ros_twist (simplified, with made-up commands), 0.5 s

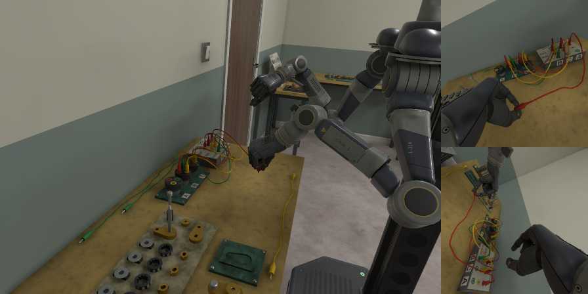R 514 -35 1047, 57 18 -80, 14 94 32, 8, tips 15 30 125, 15 63 126, 7 43 74, -10 40 66, -21 39 60. L 421 230 920, 7 -27 -96, -98 -21 -1, 1, tips 14 -35 124, 16 -55 125, 7 -45 63, -10 -42 57, -22 -41 52. Base. Camera 288 1037 1333, 28 -87 -40, -94 -33 6

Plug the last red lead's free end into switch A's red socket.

right_twist: {linear: {x: 0.027, y: 0.085, z: 0.022}, angular: {x: 0.01, y: 0.01, z: 0.00}}
right_gripper: {position: 0.008}
right_thumb: {thumb_x: 0.000, thumb_y: 0.000, thumb_z: 0.000}
right_index: {index_x: 0.000, index_y: 0.000, index_z: 0.000}
right_middle: {middle_x: 0.000, middle_y: 0.000, middle_z: 0.000}
right_ring: {ring_x: 0.000, ring_y: 0.000, ring_z: 0.000}
right_little: {little_x: 0.000, little_y: 0.000, little_z: 0.000}
left_twist: {linear: {x: 0.040, y: -0.057, z: 0.057}, angular: {x: -0.46, y: -0.15, z: -0.54}}
left_gripper: {position: 0.000}
left_thumb: {thumb_x: 0.002, thumb_y: -0.002, thumb_z: -0.001}
left_index: {index_x: 0.000, index_y: 0.000, index_z: 0.000}
left_middle: {middle_x: 0.000, middle_y: 0.000, middle_z: 0.000}
left_ring: {ring_x: 0.000, ring_y: -0.002, ring_z: -0.002}
left_little: {little_x: -0.001, little_y: -0.002, little_z: -0.002}
cmd_vel: {linear: {x: 0.000, y: 0.000}, angular: {z: 0.000}}
